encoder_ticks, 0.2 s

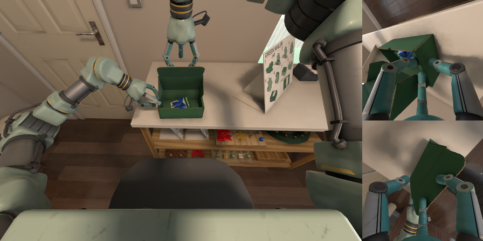R joints 120 7 -100 72 -105 107 28, 567 1 262, 22 0 -98, -98 -1 -22, 63, tips 0 -39 147, 35 20 147, -34 20 147. L joints 65 44 -54 104 -115 88 131, 532 119 86, 17 -61 -77, -19 75 -64, 29, tips 0 23 147, 20 -11 146, -18 -12 146. Torso joints 278. Base. Head 0 52. Camera 101 2 487, 62 0 -79, 0 -100 0
3411,2133,909,2864,849,3261,2364,63,0,-39,147,35,20,147,-34,20,147,2787,2543,1430,3228,734,3050,3542,29,0,23,147,20,-11,146,-18,-12,146,278,0,0,2048,2047,2635

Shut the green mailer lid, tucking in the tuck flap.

3406,2179,933,3029,806,3212,2511,62,0,-39,147,34,20,147,-34,20,146,2784,2539,1425,3223,732,3049,3541,30,0,23,147,19,-11,146,-19,-11,146,278,0,0,2048,2048,2635
